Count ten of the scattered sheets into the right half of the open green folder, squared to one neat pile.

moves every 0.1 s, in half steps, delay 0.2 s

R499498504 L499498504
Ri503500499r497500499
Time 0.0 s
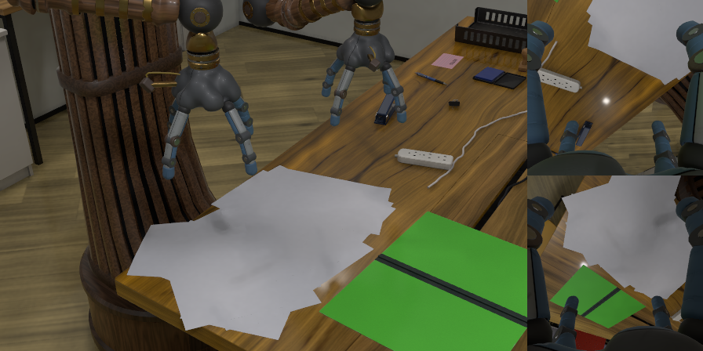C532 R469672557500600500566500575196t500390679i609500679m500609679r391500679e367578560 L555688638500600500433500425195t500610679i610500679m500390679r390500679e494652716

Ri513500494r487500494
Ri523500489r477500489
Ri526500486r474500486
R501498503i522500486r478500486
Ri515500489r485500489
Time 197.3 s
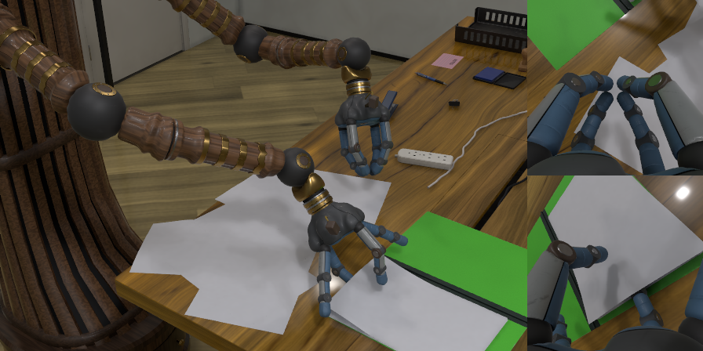C532 R549739534554571454445571545036t500472679i646500658m500528679r354500657e416647551 L558722618510581442441458431016t500517679i517500679m500482679r482500679e485686738

R497492501
R492490506
R481492510e496494494
R468490525e490492486
R453482537499500504500e485488478
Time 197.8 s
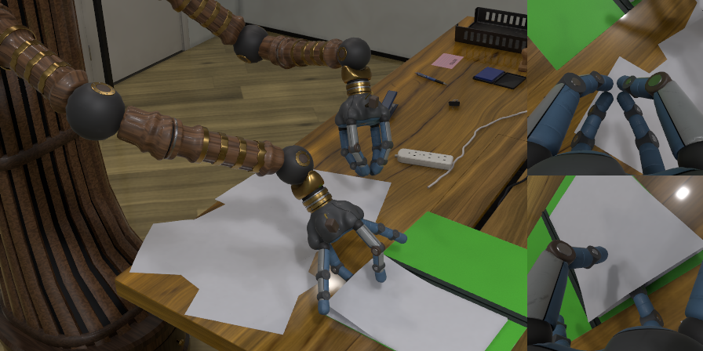C532 R548738535554571454446571545036t500472679i646500658m500528679r354500657e415645549 L558722618510581442441458431016t500517679i517500679m500482679r482500679e485686738

R445472549498500512500e492478480
R444462557498502518500e507466492
R443464565495504520500
R443474573495504520500
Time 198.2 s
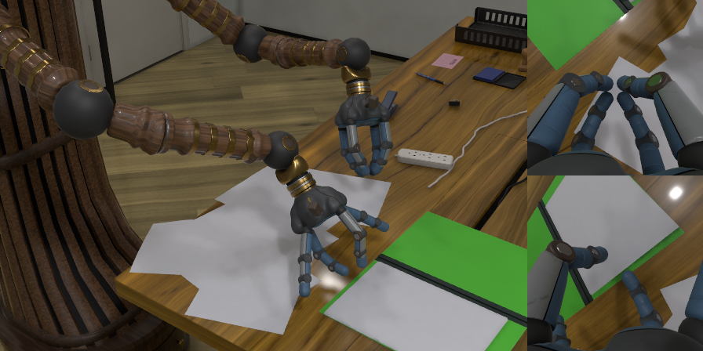C532 R537733546549574453441567544036t500472679i646500658m500528679r354500657e412640543 L558722618510581442441458431016t500517679i517500679m500482679r482500679e484686738

R443486579496502518500
R443490579497502514500
R443492579497502514500 L491498495500502500500
R444494580497502514500e523494525 L481502487500506500500
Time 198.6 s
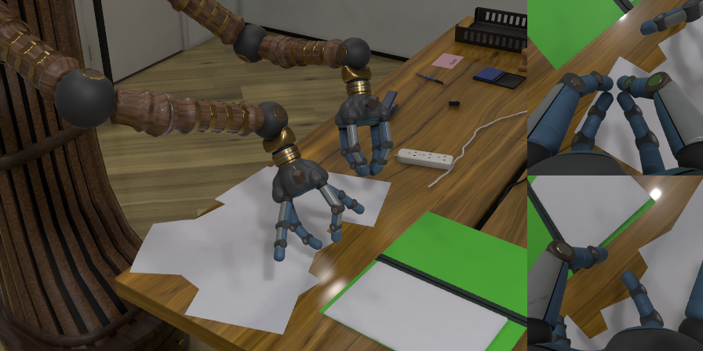C532 R526729560540577450434562543036t500472679i646500658m500528679r354500657e414637544 L558722618510581442441458431016t500517679i517500679m500482679r482500679e484686738

R444494582497502514500e524496528 L466506475501510498500
R444496582498502512500e524502529 L451512464501514498500
R444498582498502512500e523508531 L441514458500518500500
R443498579498502512500e527508537 L439514455500520500500
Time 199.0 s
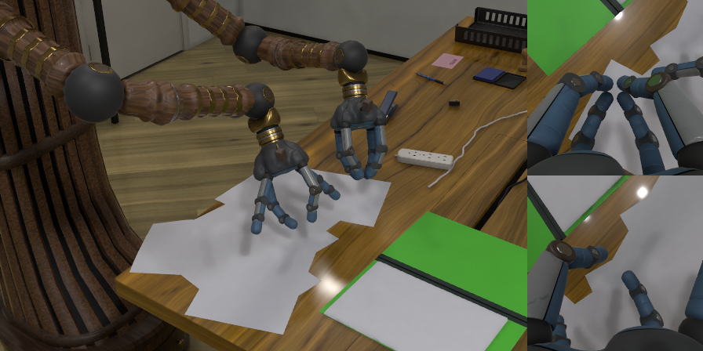C532 R514728578533579448430557542036t500472679i646500658m500528679r354500657e417635547 L553723615507581442437459435016t500517679i517500679m500482679r482500679e484687737

R442502581497502514500 L439516455500520500500
R444504582497502514500 L439518455500518500500
R448512577498502512500 L439522455498518499500e498506474
R453518568499502510500 L443524457498518499500e500504475
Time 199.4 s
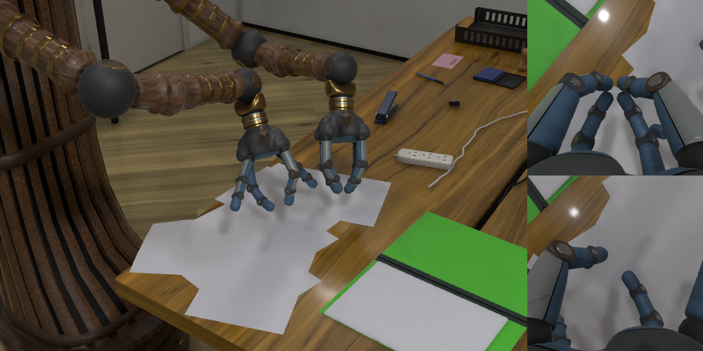C532 R500728597525581446425551542036t500472679i646500658m500528679r354500657e423638556 L538728604498581442427459446016t500517679i517500679m500482679r482500679e483689731

R466528548 L452534462500516500500e498506474
R481538525499502504500 L459548471500512500500e492512474
R491534507 L474550483500508500500e490512481
R497524501 L487546493e489512488
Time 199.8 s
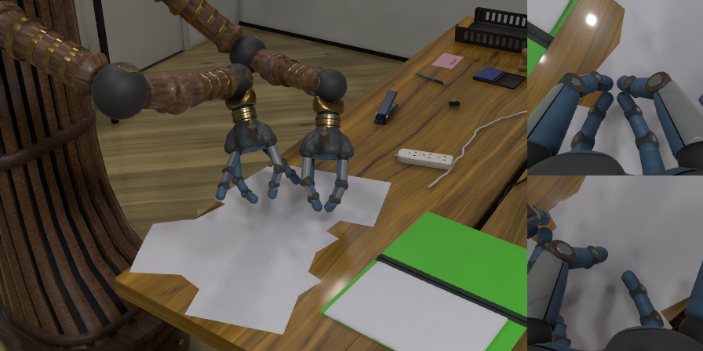C532 R493733608520581445423548543036t500472679i646500658m500528679r354500657e426642562 L528735596492581442421459454016t500517679i517500679m500482679r482500679e482690727

R498510499 L497534501e492508493
R497502501 L497520501
L497508501
L498504499
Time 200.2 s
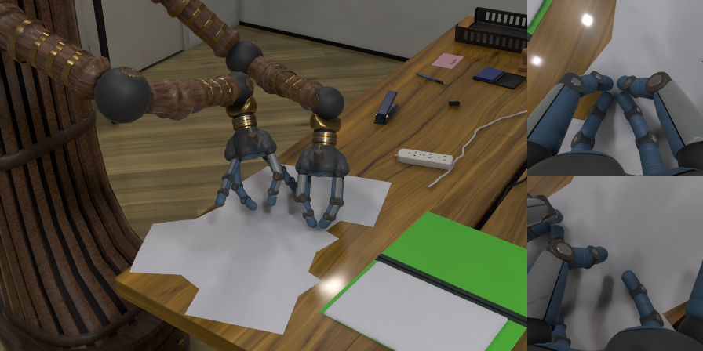C532 R492738608519581445423547543036t500472679i646500658m500528679r354500657e426645564 L526744595490581442420459456015t500517679i517500679m500483679r483501679e479694725

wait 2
Lr498497501
Rr501501501 Lm498498501
R493498502t500496500m500504500 Lr498496501
R479500512500502500500t500493500m500507500 Lm497498501r497496501
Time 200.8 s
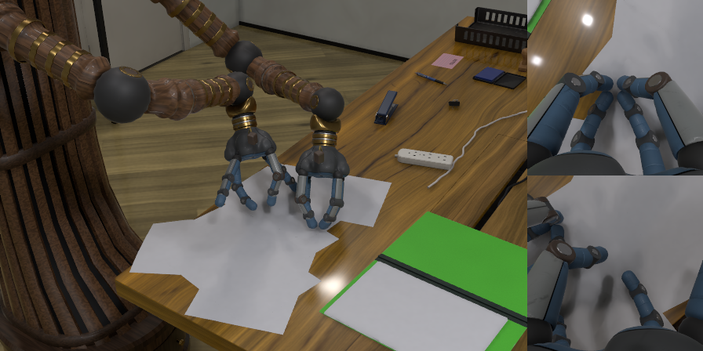C532 R492738608520581445423547543036t500472679i646500658m500528679r354500657e426645564 L526744595490581442420459456014t500517679i517500679m501484678r484502678e479694725

R461502527500508500500 Lm497498502
R441500541500512500500r500501500 Lr497495501
R426500553499514502500e516498527 Lm497497502
R423500556499514502500e535464540
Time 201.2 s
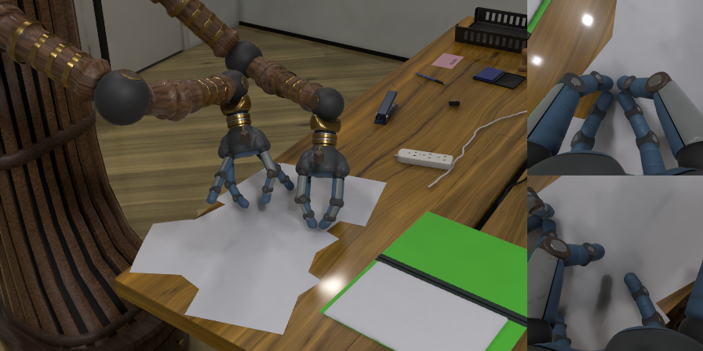C532 R487738613518582445425547546049t500466679i646500658m500534679r354500658e426646565 L526744595490581442420459456014t500517679i517500679m501484678r483502678e479694725

R429500551499514502500e532466541 Lr497495501
R443498542499512502500e525474536
R458498528499508502500e520478528 Lm497496502r497495502
R479500512e511488517
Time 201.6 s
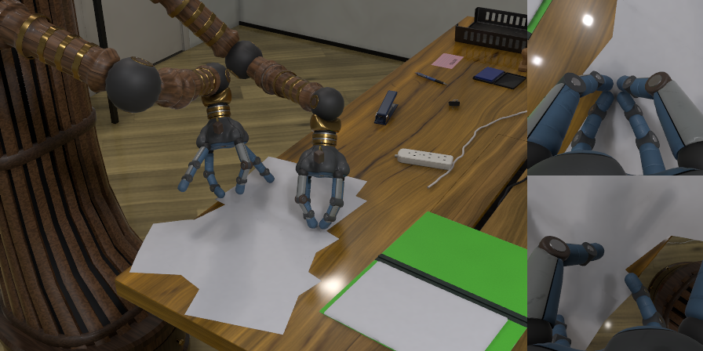C532 R470738625512581443431548554050t500465679i646500658m500535679r354500658e432642573 L526744595490581442420459456014t500517679i517500679m500484679r483501678e479694725

hold
hold
R498484499 L496488499m497496501
R499468496499498502500e509462499 L499472502500498500500
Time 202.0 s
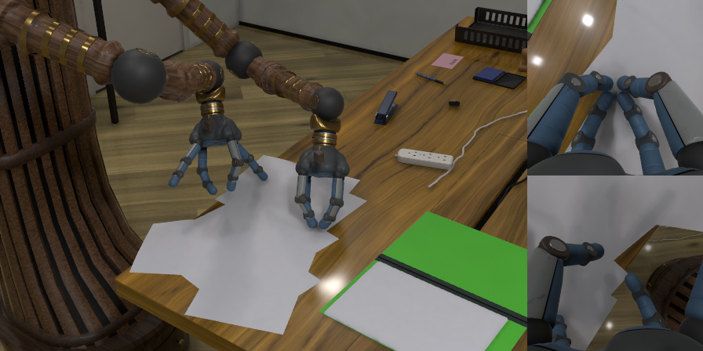C532 R467739627511581443432548555050t500465679i646500658m500535679r354500657e434640575 L526744595490581442420459456014t500517679i517500679m500483679r483500679e479694725

R503454478499492502500e511428487 L516456520500490500500m500499500r499499500
R507448456500484500500r500499500e498426463 L534448542500482500500m502502499r501503499
R510462436500478500500 L548462557500476500500r502504499
R515484421500472500500 L558484565500472500500e490502535
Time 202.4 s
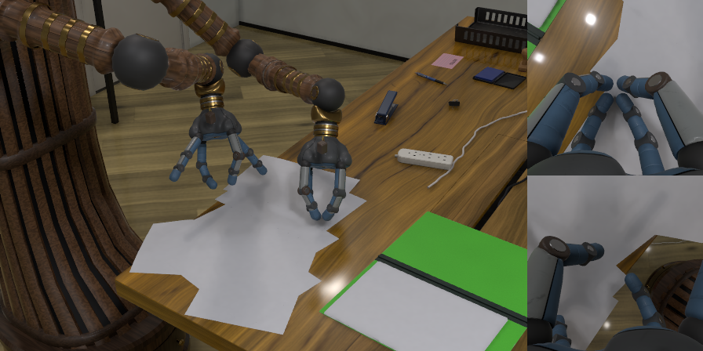C532 R469730622514581444428547551050t500465679i646500658m500535679r354501657e434628571 L530736599494581441424459450017t500517679i517500679m498480680r481497679e480693729

R517500415500470500500e459476424 L561500568500472500500e486504535
R515512421500472500500e456488427 L558512565500472500500e482508528
R510530442500480500500e468504453 L542530549500478500500
R503544467500488500500e484516480 L525544532500486500500
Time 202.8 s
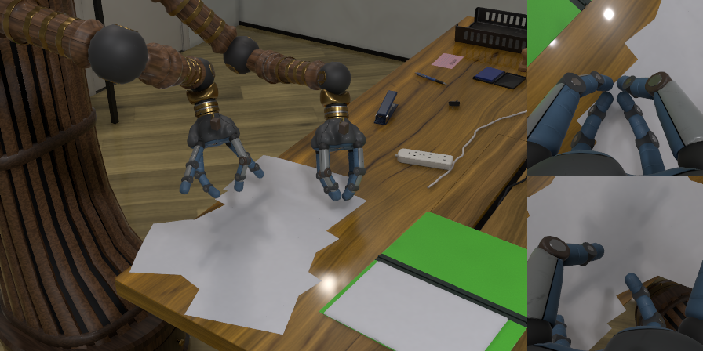C532 R473729604526582448418547534050t500465679i646500658m500535679r354500657e426621555 L544735614507581441436458435016t500517679i517500679m500482679r483500679e476695737

R500540487500494500500 L510542514
R499526497 L502528505
R497514501 L498512499
R494506500 L496504499
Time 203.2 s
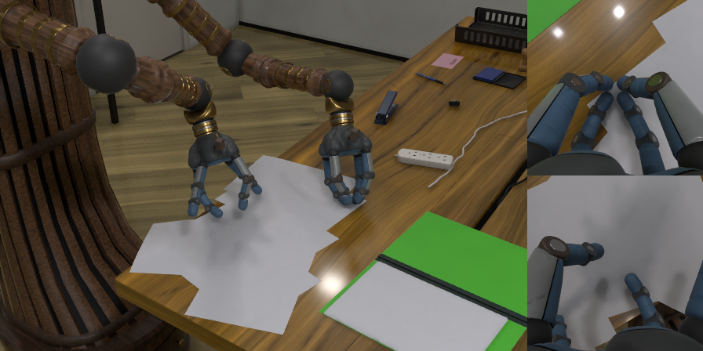C532 R474737600528582450416547529050t500465679i646500658m500535679r354500657e424624552 L548744618510581442440458432016t500517679i517500679m500482679r483500679e473697738

R484500498501502498500
R469500498500504500500r500501500 Lr499498501
R453500496500508500500 Lr498498501
R444498497500510500500 Lm498498502r498497501
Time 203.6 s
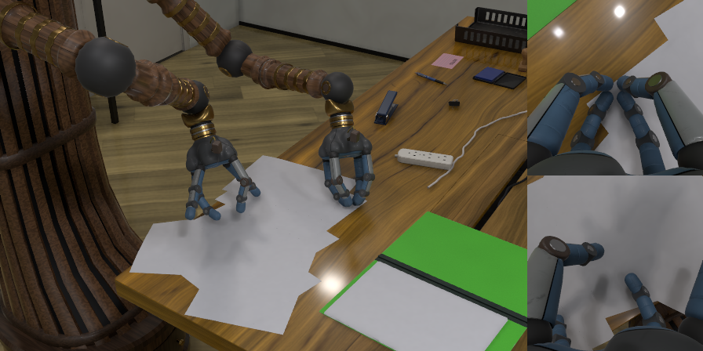C532 R470738600528582449417547530050t500465679i646500658m500535679r354499657e423626552 L548744618510581442440458432014t500517679i517500679m501484678r484502678e472698737

R448498497498508499500
R464498500498506499500 L498500499r497497501
R482486515501502498500 L502488505r497497501
R498474535504500495500 L508474513m498497501
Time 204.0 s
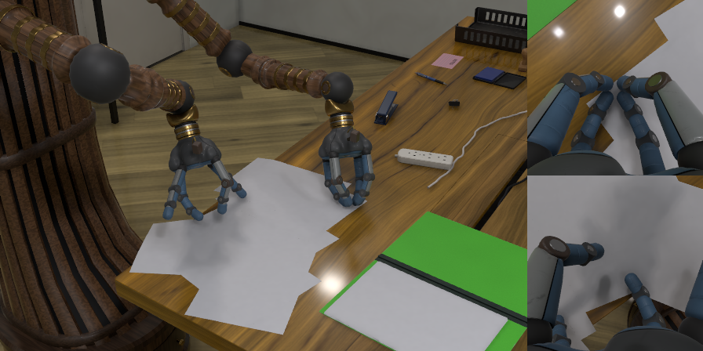C532 R461738599526581448419548535050t500465679i646500658m500535679r354500657e421627550 L548744618510581442440458432013t500517679i517500679m501484678r484501678e472698737

R508470562506500489500 L517456525m499499500r499499501
R511474584507500487500e533502545 L525446536m500500499r501501500e525474519
R511482595508498488500e542496561 L535450546m501501499e528470523
R512490598510498489500e538506562 L540462550e525472519
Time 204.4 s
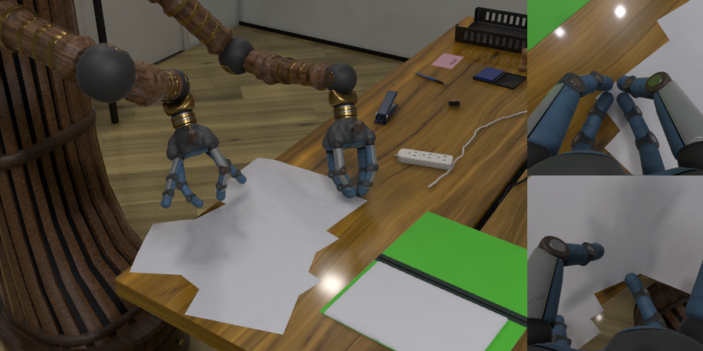C532 R461733610530582451422551537050t500465679i646500658m500535679r354500657e423628552 L552738622510581442440458432015t500517679i517500679m499482679r481499679e473696739

R515498596510498489500e530522559 L544470549e522474516
R513502596510498491500e528528561 L546476550e523474514
R511502597512498491500e525528562 L547478553e523474514
R510504599512498489500e522528563 L547478553e521474514
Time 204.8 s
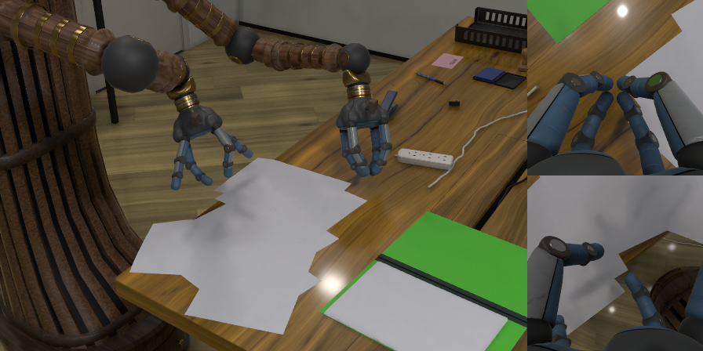C532 R465732632537582457426555540050t500465679i646500658m500535679r354500657e432630566 L561730633510581442440458432015t500517679i517500679m500483679r482499679e478690744

R506508598510498489500 L547480553e521472512
R499514593508498488500 L549480553e522472510
R484530581507498486500 L547482553e523470508
R471548566503498484500 L545482552
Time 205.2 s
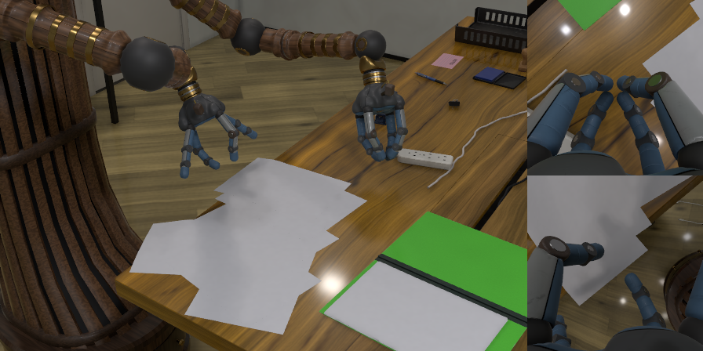C532 R468734656544582463431557544050t500465679i646500658m500535679r354500657e438638585 L574726647510581442440458432015t500517679i517500679m500483679r482500679e483684749

R482560532498498482500 L542482549
R501562503495498483500 L535486540
R510546489496500488500 L524490528
R508526488496500492500 L514494515
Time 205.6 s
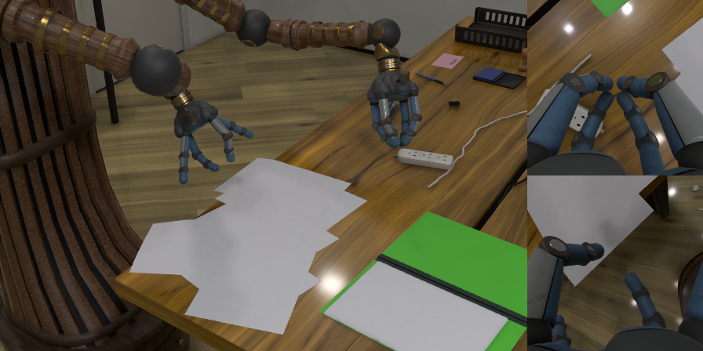C532 R465744665553576463437565543050t500465679i646500658m500535679r354500657e438646596 L583723656510580441440458432015t500517679i517500679m500483679r482499679e486679750

R505510493 L506494506
hold
hold
R531496483500498500500t500502500m500497500
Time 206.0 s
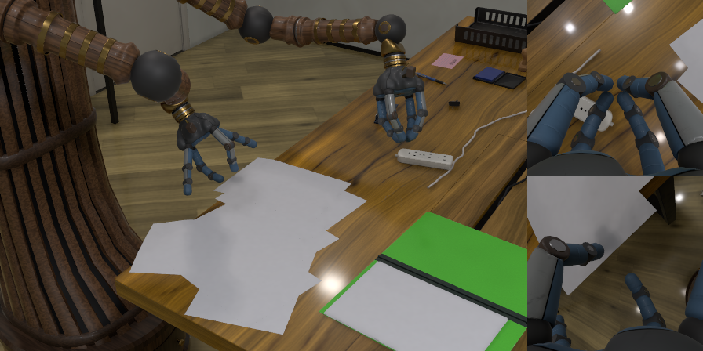C532 R467750663557573462440568541050t500465679i646500658m500535679r354500657e437650599 L586722659510581442440458432015t500517679i517500679m500483679r482500679e488677751

R562494469t500504500m500495500
R561490471500498500500t500504500m500495500e505470474
R542488483502496501500t500504500m500495500e505474485
R526484492500496500500t500504500m500495500 L496496501
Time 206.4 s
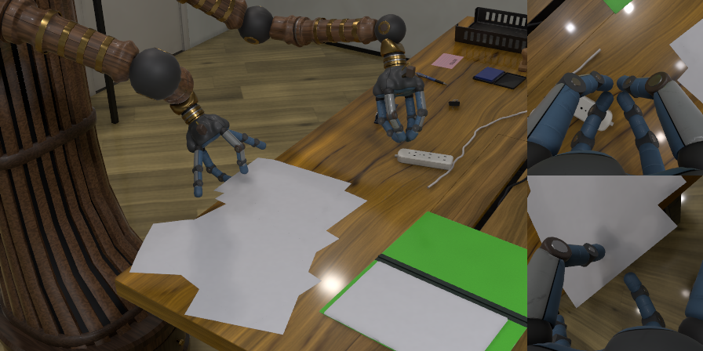C532 R476749659557573462440568541044t500468679i646500658m500532679r354500657e438648596 L586722659510581442440458432015t500517679i517500679m500483679r482500679e488677751

R515482495t500504500m500495500
R507482498499500497500t500504501m500494500
R500484500498500495500t500504500m500494499
R498484499498500495500t500505500m500494500
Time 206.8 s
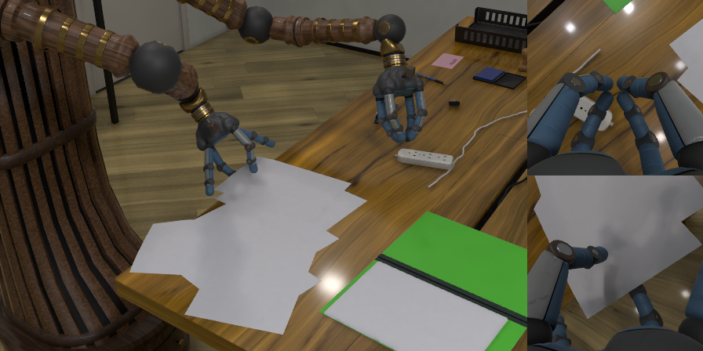C532 R482746657558573463439568539034t500473679i646500658m500526679r354500657e439643593 L586722659510581442440458432015t500517679i517500679m500483679r482500679e488677751

R501484498t500506500m500494500
R503486497500500500500t500505500m500495500
R504488495501500503500t500505500m500494500
R504488495503500503500t500505500m500494500
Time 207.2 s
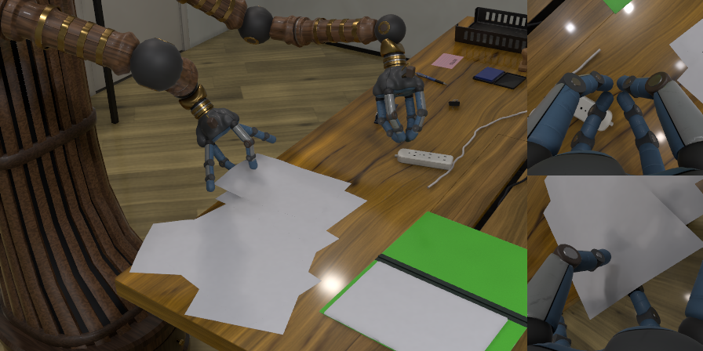C532 R483742657559571462440570538019t500480679i646500658m500519679r354500657e439641593 L586722659510581442440458432015t500517679i517500679m500483679r482500679e488677751

R503490497503500503500t500505500m500494500
R501492498501500503500t500505500m500494499
Rt500505500m500494499
R498498499t500505500m500494500
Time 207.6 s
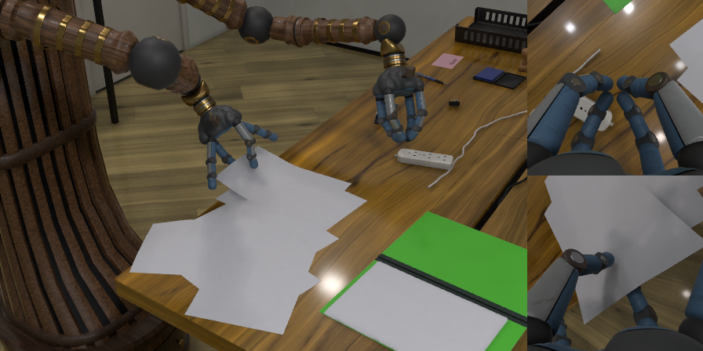C532 R484741656557573463438568540007t500486679i646500658m500512679r354500657e439640591 L586722659510581442440458432015t500517679i517500679m500483679r482500679e488677751

Rt500506500m500494501
Rt500506499m500493501
Rt500507499m500493499
Rt500508499
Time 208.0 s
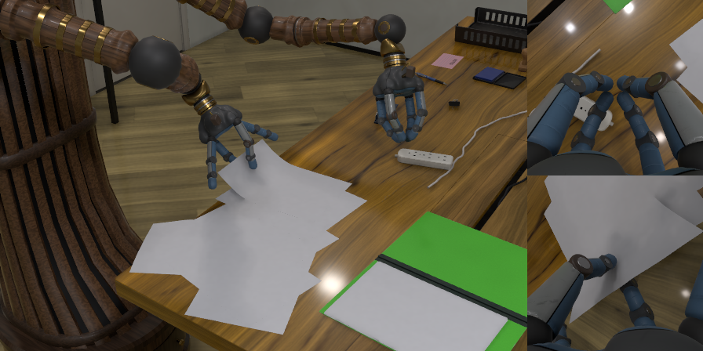C532 R484741656557573463438568540000t500490681i646500658m500509682r354500657e439640591 L586722659510581442440458432015t500517679i517500679m500483679r482500679e488677751

R498500499t500507496i497500502m500489495r503500503
Rt500508495i493500506m500486494r507500506
R498498499i492500506r507500506
Ri492500506r508500506
